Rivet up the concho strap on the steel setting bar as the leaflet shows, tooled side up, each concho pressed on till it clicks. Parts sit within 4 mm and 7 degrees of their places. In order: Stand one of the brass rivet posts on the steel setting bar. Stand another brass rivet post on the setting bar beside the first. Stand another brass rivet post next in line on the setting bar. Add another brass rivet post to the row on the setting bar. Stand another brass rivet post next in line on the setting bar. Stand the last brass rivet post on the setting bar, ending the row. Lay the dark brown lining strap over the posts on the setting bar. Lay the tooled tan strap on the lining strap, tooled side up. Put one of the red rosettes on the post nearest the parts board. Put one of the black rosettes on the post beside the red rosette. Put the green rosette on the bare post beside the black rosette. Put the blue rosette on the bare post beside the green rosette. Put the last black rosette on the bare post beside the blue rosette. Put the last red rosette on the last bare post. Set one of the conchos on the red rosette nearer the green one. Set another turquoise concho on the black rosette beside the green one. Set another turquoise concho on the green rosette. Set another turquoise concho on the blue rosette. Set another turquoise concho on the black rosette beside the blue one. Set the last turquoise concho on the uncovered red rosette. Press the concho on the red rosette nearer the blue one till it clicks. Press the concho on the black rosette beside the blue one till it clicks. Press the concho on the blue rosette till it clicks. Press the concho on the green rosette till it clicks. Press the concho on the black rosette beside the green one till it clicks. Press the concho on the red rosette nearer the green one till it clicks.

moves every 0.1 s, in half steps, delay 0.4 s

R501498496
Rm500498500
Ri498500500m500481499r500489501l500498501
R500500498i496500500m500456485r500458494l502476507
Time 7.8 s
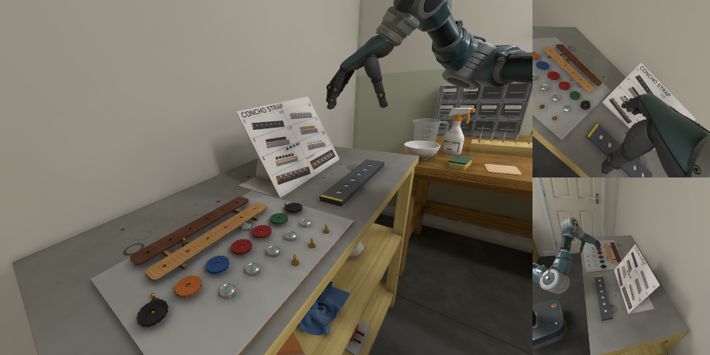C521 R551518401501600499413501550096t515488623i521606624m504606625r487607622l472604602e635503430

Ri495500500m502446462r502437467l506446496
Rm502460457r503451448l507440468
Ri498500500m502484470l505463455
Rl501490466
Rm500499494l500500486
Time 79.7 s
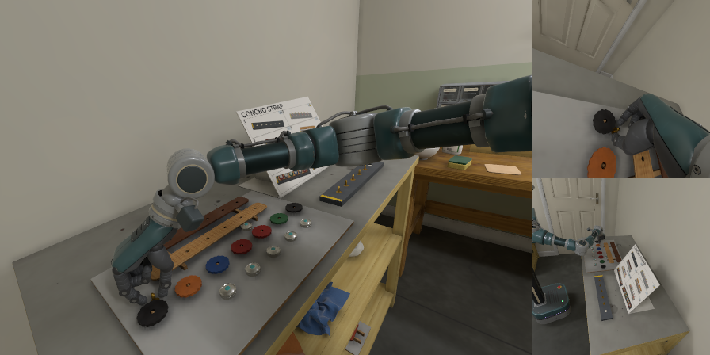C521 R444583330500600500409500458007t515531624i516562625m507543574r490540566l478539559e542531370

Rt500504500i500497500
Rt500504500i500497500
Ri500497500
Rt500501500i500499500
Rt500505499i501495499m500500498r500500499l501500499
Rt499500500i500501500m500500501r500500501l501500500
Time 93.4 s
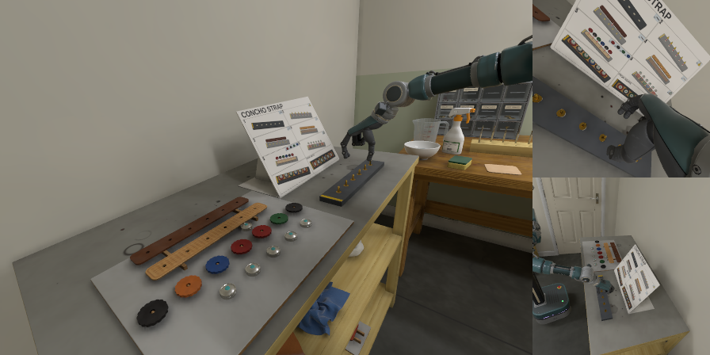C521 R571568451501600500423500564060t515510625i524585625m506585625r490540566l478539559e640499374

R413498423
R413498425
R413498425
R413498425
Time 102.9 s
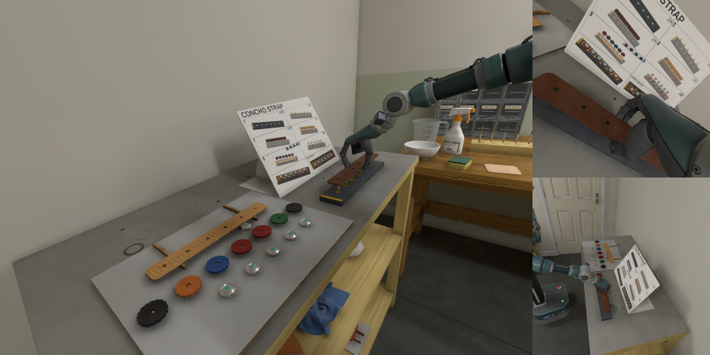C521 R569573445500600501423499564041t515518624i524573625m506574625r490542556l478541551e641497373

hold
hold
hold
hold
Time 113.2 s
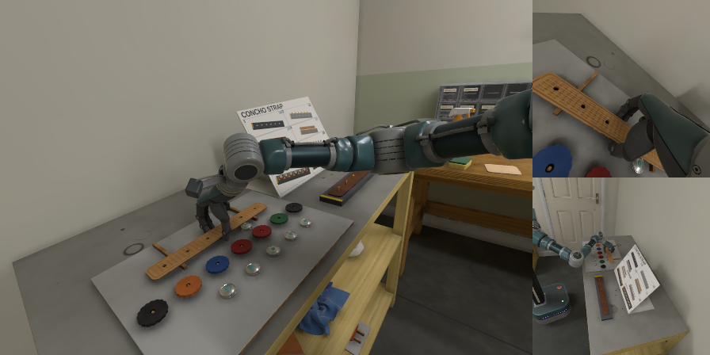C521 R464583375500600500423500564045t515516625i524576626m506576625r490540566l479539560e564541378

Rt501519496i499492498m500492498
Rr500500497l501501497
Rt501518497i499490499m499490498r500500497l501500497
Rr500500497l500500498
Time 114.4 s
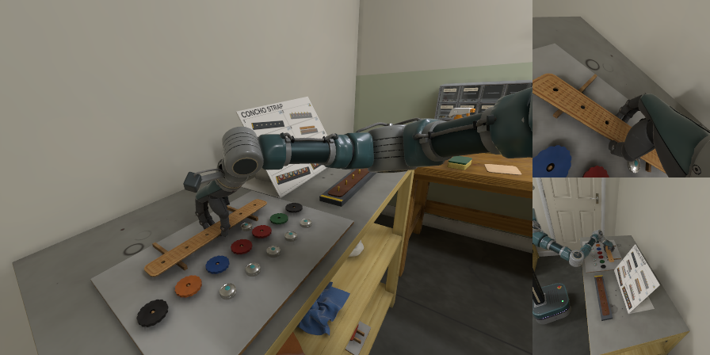C521 R464579375500600501423500564041t515518625i523573626m506574626r490540558l479540553e564540378

R607492528r500501499e607478530
R605500534
R601502543
R596502554498502498500
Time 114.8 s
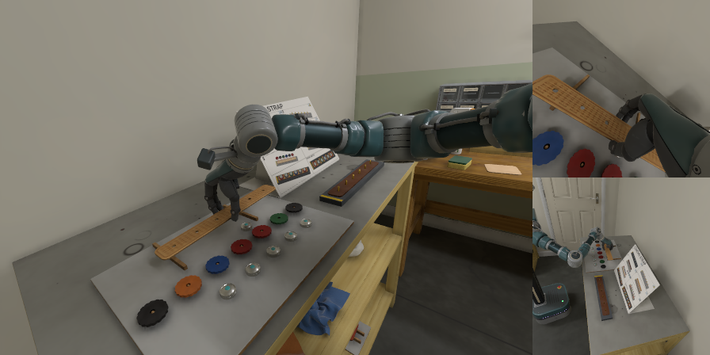C521 R474570377500600501423499564041t515518625i523573626m506574625r490541557l478541551e569536382

R591500562
R588498567
R586500569
R584500569
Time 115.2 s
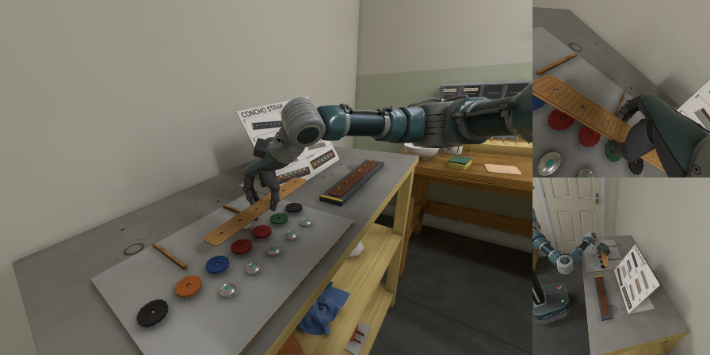C521 R495570385500600501423499564041t515518625i523573626m506574625r490542556l478541551e592531387

R586500569
R586498569
R586498569
R584500569500502500500
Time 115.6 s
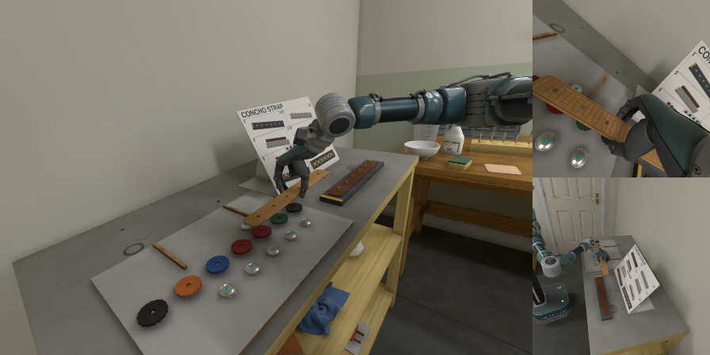C521 R514570399500600501424500565041t515518625i523573626m506574625r490542556l478541551e614521386

R584500569
R584498569e539458475
R586498571502500500500e535466475
R586498571e529474478
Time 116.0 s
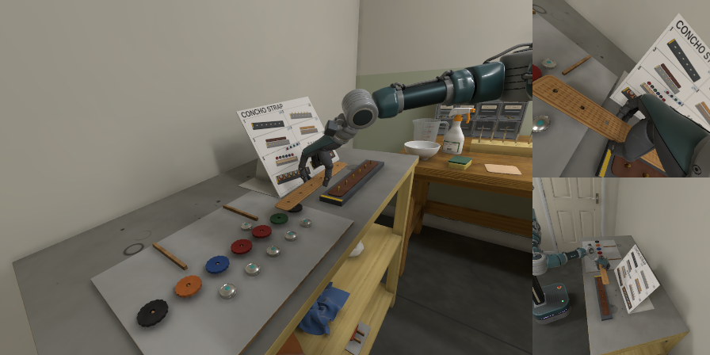C521 R532570414500600501424500565041t515518625i523573626m506574625r490542556l478541551e629508381

R586502569
R582504568
R570510557
R554516543
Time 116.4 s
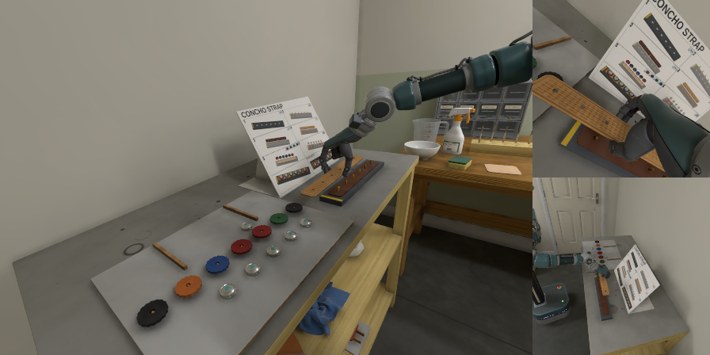C521 R550570430500600501424500565041t515518625i523573626m506574625r490542556l478541551e638499376

R534520526
R518522512
R506518503
R502512500
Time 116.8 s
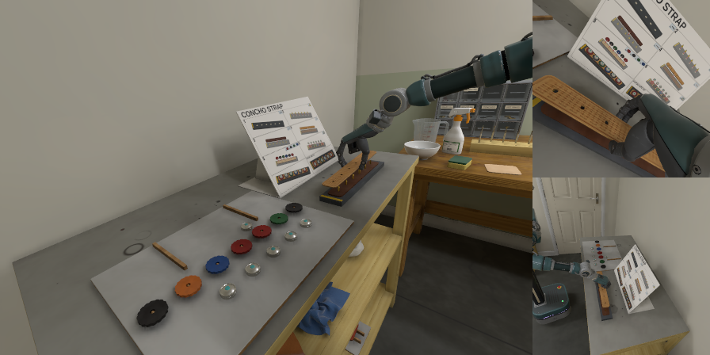C521 R566572443500600501424500565041t515518625i523573626m506574625r490542556l478541551e641496373

R499506496
R499504496
R499500496
hold
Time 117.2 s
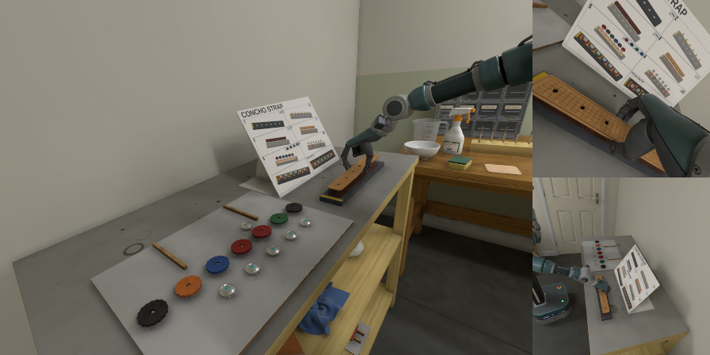C521 R570576446500600501424499565041t515518625i523573626m506574625r490542556l478541551e641497374

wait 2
R500498498498500502500
R500500498495500507500
R500502498
R502502498
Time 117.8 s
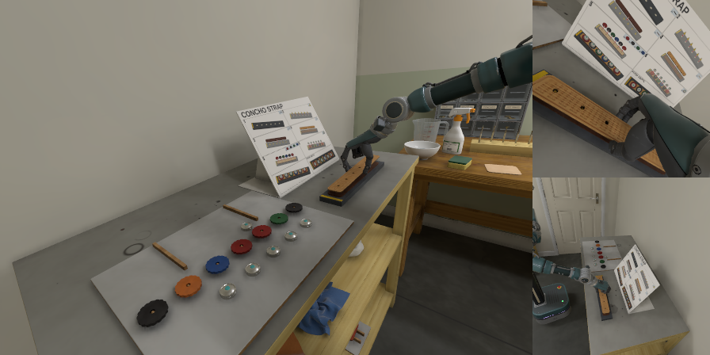C521 R570577446501600501424500565041t515518625i523573626m506574625r490542556l478541551e640498374

R500504498
R500506498
R499508496
R499508496
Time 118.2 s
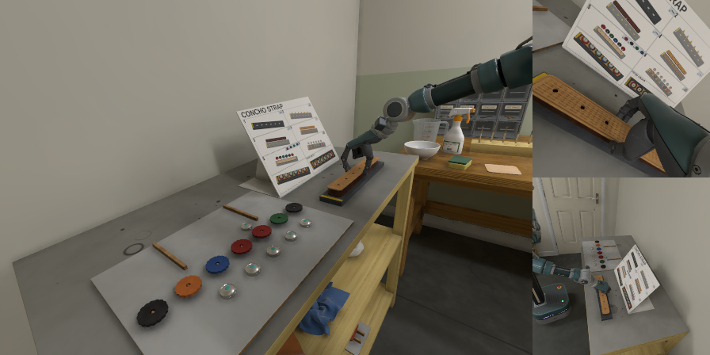C521 R570577446498600499424499565041t515518625i523573626m506574625r490542556l478541551e640498374

R499506496
R500504498
hold
R499500496
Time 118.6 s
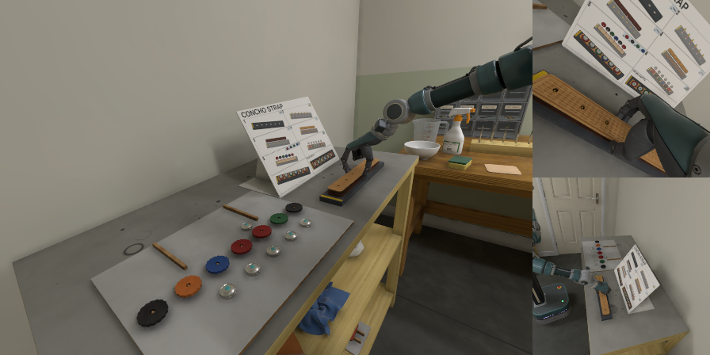C521 R570579446498600499424499565041t515518625i523573626m506574625r490542556l478541551e640499374

R499498496
hold
hold
Rt500509499i500495499m500496500
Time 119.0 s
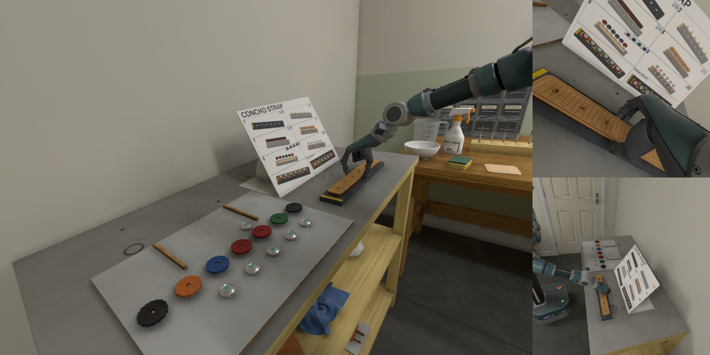C521 R570580446498600499424499565041t515518625i523573626m506574625r490542556l478541551e639499375

Rt499500500i500499500m500499500
Rt500499500i500501500m500501500
Rt500499500i500502500m500502500
Rt500499500i500503500m500502500
Rt500498500i500503500m500503500
Rt501493500i500508500m500506500r500500503l500500502
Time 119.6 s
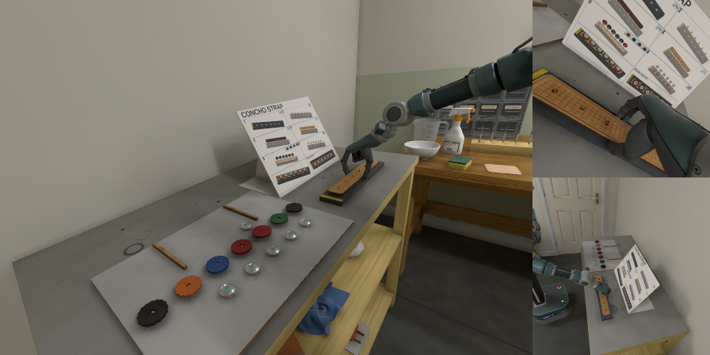C521 R570580446498600499424499565043t515516625i524574626m506574626r490542556l478541551e639499375

Rt500495500i500506500r500499504l500499503
Rt500498500r500498507l501498506
Rl500499504
R499492496r500500504l500500503
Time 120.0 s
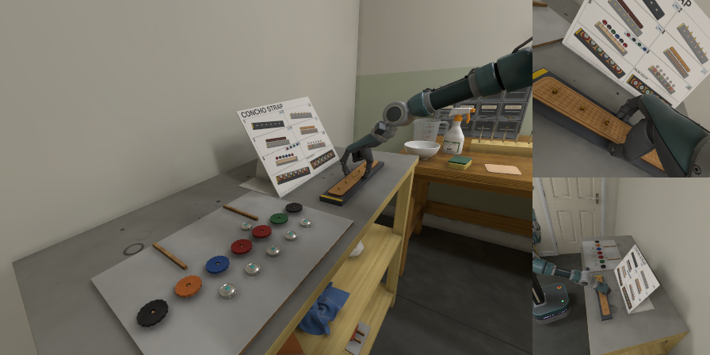C521 R570580446498600499424499565048t515514625i524578626m506578626r490542556l478541551e639499375

R499482496r500500502l500500502
R499466496r500500502
R497454494l500500501
R483450478r500500501l501500501
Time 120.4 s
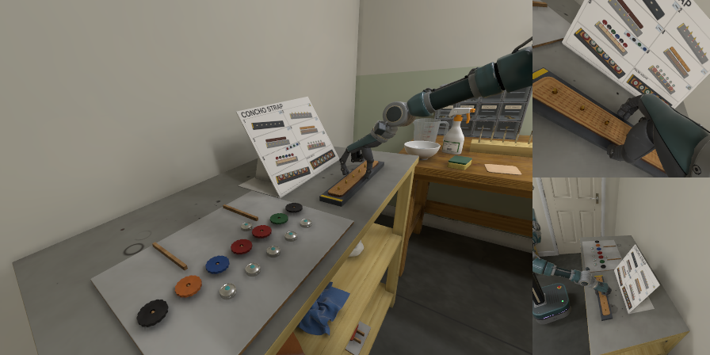C521 R570580446498600499424499565056t515511625i524583626m506582626r490540563l478540557e639499375

R455456452
R430470431
R421484422l500500501
R419494420500500498500
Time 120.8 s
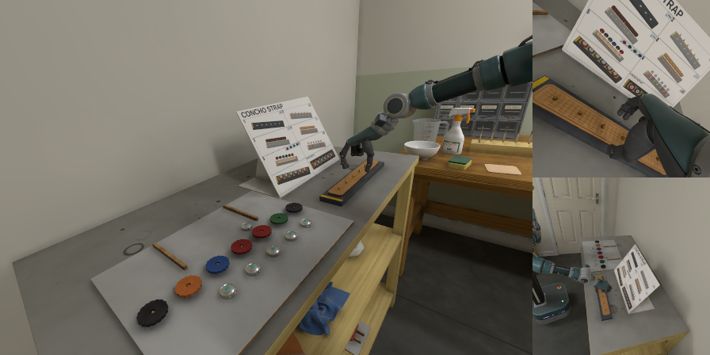C521 R569573446498600499424499565056t515511625i524583626m506582626r490540565l478540558e641497373

R420498418
R418498418
R420498418
R418498418
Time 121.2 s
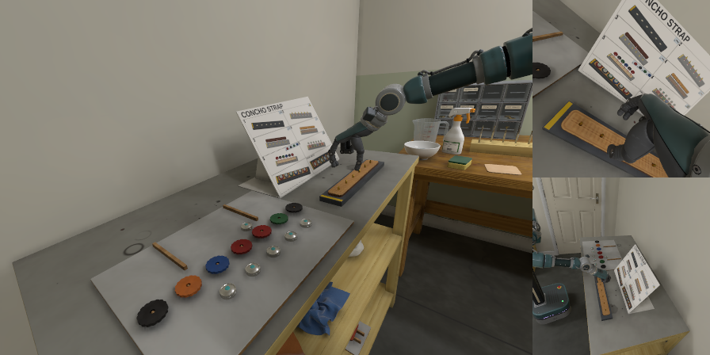C521 R555568432498600499424499565056t515511625i524583626m506582626r490540566l479539559e641494373

R419498420
R419498420502498498500
R421498420
R420498418
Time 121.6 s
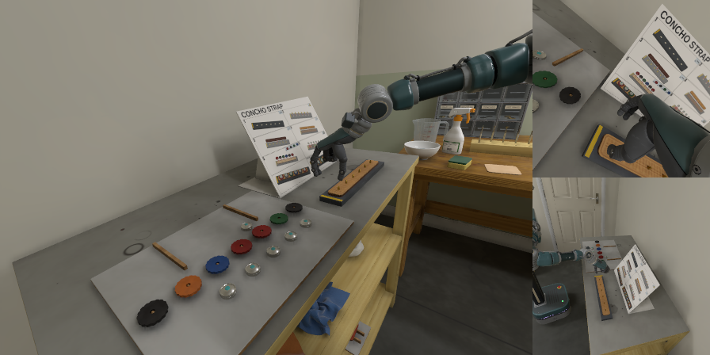C521 R538568416499600499424499565056t515511625i524583626m506582626r490540566l479539560e636499377

R420498418e420564521
R421498420
R421496420502500500500
R420498418
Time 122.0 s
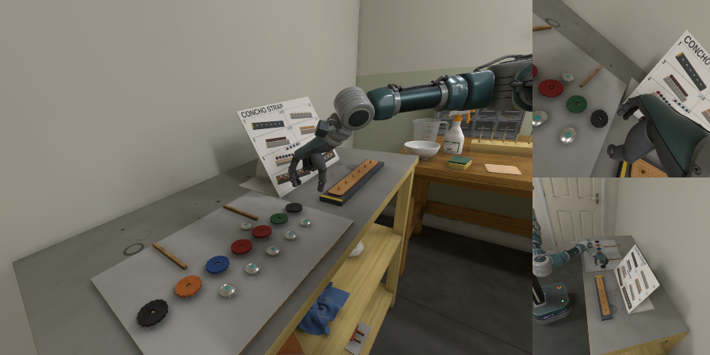C521 R521568400499600500424500565056t515511625i524583626m506582626r490540566l479539560e625513383

R420498418
R421500420
R421504420e393534482
R430510429502500500500e406526478
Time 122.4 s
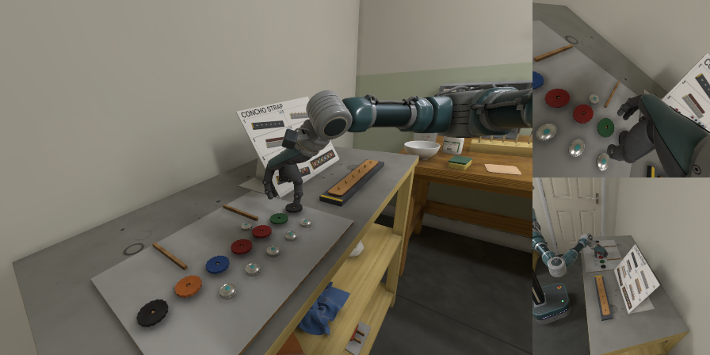C521 R503568383499600500424500565056t515511625i524583626m506582626r490540566l479539560e606527387

R444520443e430526477
R465528462e459522481
R485532482e487516490
R497526494
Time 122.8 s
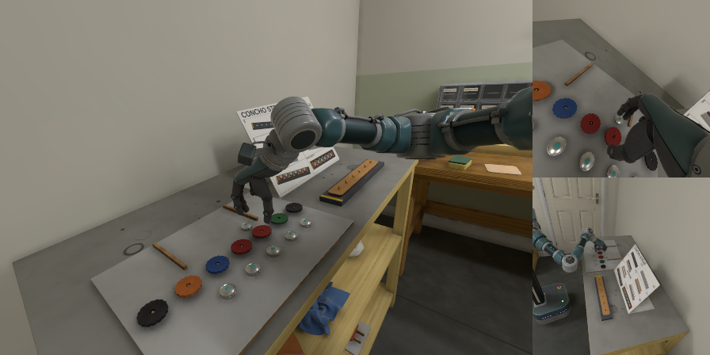C521 R486569367500600500424500565056t515511625i524583626m506582626r490540566l479539560e582536385

R502518498
R500510498
R500506498
hold
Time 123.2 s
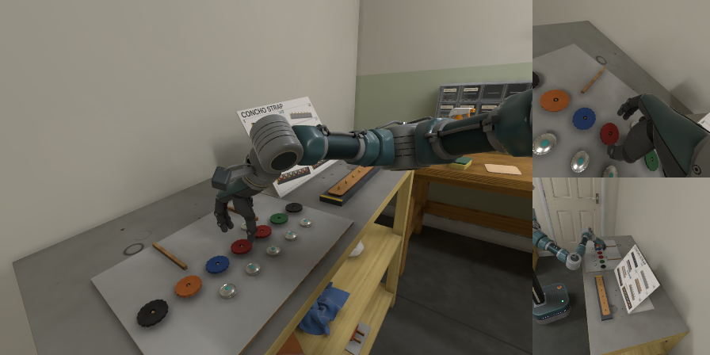C521 R480575361500600500424500565056t515511625i524583626m506582626r490540566l479539560e572541381

hold
hold
hold
R504512497
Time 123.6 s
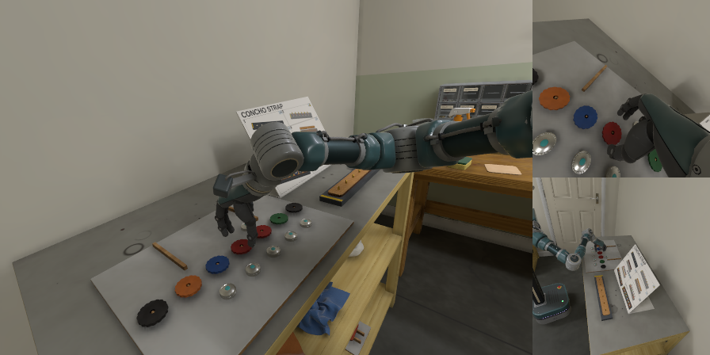C521 R480577361500600500424500565056t515511625i524583626m506582626r490540566l479539560e573542380

R504526497
R504530497
R502524498
R502518498
R500510498
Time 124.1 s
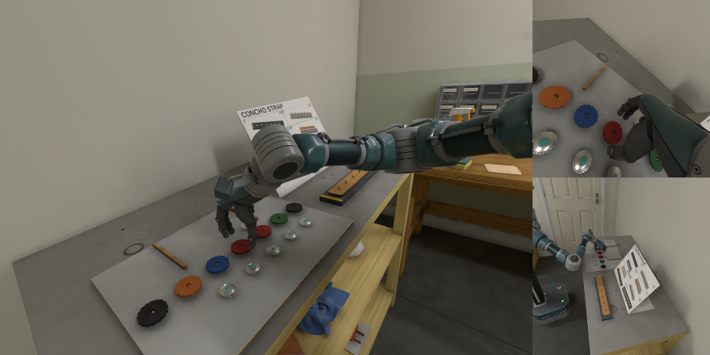C521 R480579361500600500424500565056t515511625i524583626m506582626r490540566l479539560e573542380

R500504498
hold
R500506498500500500500
Rt501501500
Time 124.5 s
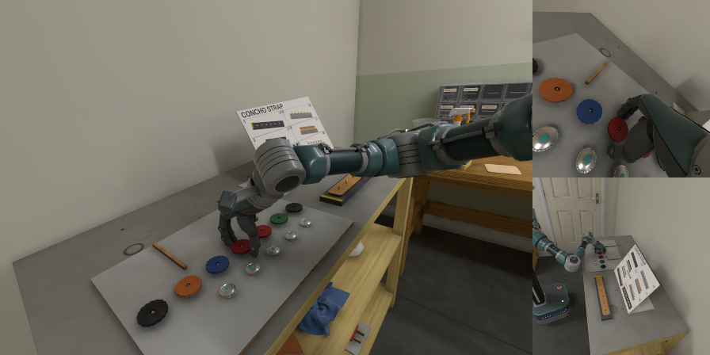C521 R480583361500600500424500565057t515511625i524583626m506582626r490540566l479539560e574545380

hold
hold
R502500498t501505500i500496500m500495500
R502496498
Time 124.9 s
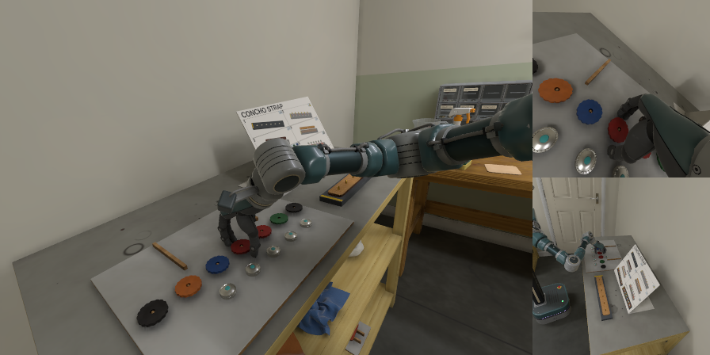C521 R480583361500600500424500565057t514510625i524583626m506582626r490540566l479539560e574545380

Ri500496500m500495500
Rt500505500i500494500m500495500
R501496496t500504500i500494500m500495500
Rt500504500i500493500m500495500
Rt500499500i500493500m500497500
Rt500503499i500497499m500498499
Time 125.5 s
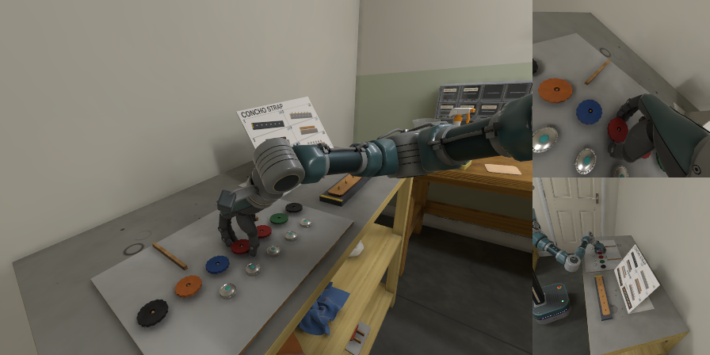C521 R480583361500600500424500565049t515514625i524579626m506577626r490540566l479539560e574545380

Rt500508499i500496499m500497499r500500499l500500499
Rt501512498i499495498m500496498r500500497l500500497
Rl501500497
Rt501511499i499494499m500494499r500500497
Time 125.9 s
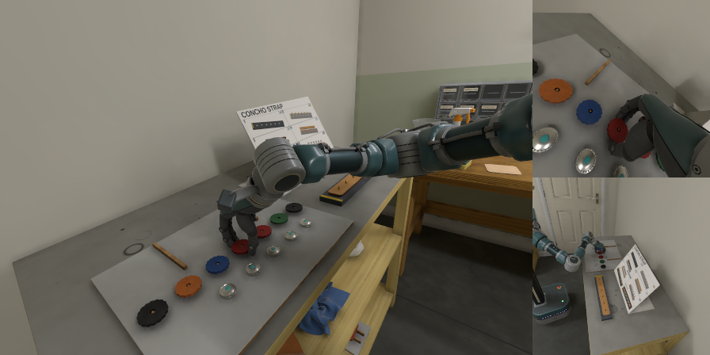C521 R480583361500600500424500565042t515516625i524573626m506573626r490540566l479539560e574544380

Rr500500497l501501498
R502492498t501512499i499493499m500494499l500500498
R502484498t501512498r500500497l500500498
R502474498m500494498l500500498
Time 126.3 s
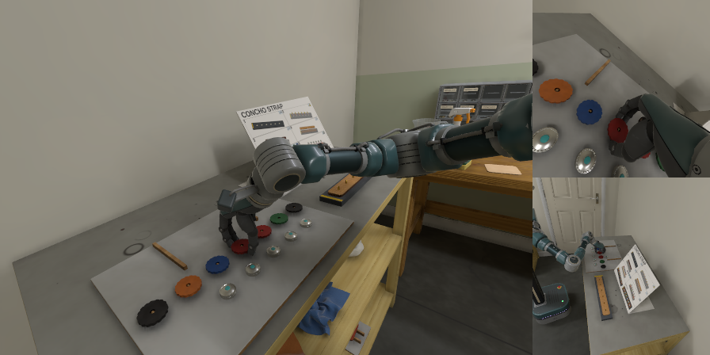C521 R480583361500600500424500565040t515517624i524572625m506573625r490540563l479540557e574544380

R502466500t501513498r500501497l500501498
R511456507
R524452517t501512498r500501498l500501498
R547460538e554466525
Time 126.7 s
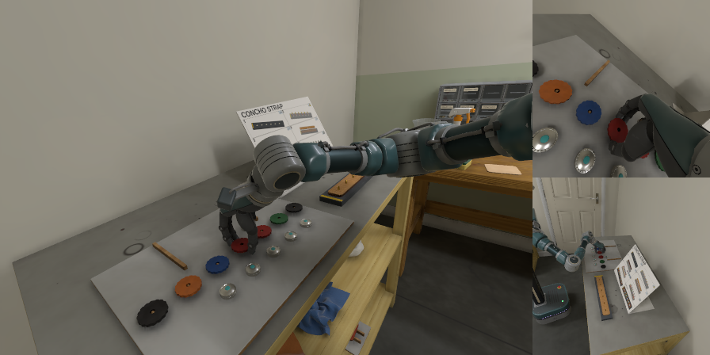C521 R480581361500600500424500565040t515517624i524572626m506572626r490540560l479540555e574544380

R568476555
R578490568r499501499l500501499
R580498568
R580498568500500498500
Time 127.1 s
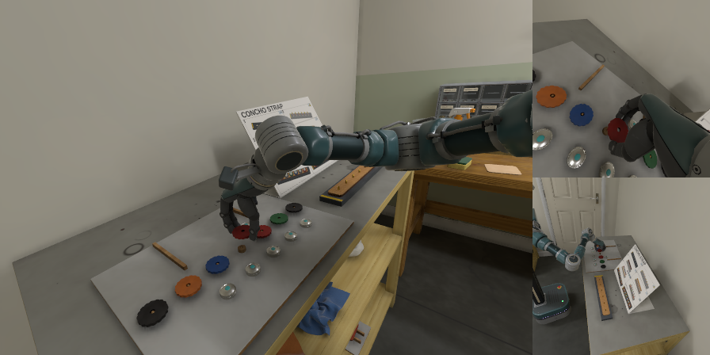C521 R482573363500600500424500565040t515517624i524572626m506572625r490541558l478541552e575541382

R579500566r500502499
R579500566
R580500568
R580500568
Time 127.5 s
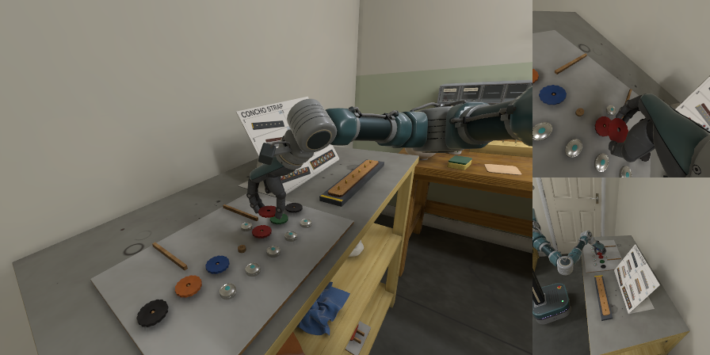C521 R498570377500600501424499565040t515517624i524572626m506572625r490542556l478542551e595533386

R580500568498500500500
R580498568
R580498570
R580502568
